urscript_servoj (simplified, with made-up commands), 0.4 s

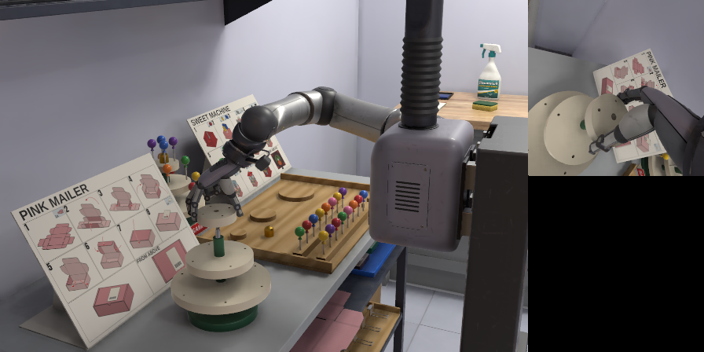R joints 97 27 94 118 67 76 -118, 425 88 224, -1 -2 -100, 84 54 -2, 76, tips 12 -8 104, 20 81 105, 5 81 105, -8 36 46. Torso joints 831. Base. Camera -163 1025 676, 43 -84 -32, -90 -44 -3
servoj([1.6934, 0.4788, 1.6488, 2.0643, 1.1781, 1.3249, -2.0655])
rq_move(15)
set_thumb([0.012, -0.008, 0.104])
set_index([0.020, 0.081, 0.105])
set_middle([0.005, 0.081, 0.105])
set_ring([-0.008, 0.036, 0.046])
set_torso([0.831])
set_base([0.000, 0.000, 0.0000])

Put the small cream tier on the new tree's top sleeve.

servoj([1.6785, 0.4794, 1.6487, 2.0690, 1.1615, 1.3265, -2.0631])
rq_move(63)
set_thumb([0.013, 0.017, 0.107])
set_index([0.019, 0.067, 0.106])
set_middle([0.005, 0.067, 0.104])
set_ring([-0.008, 0.036, 0.047])
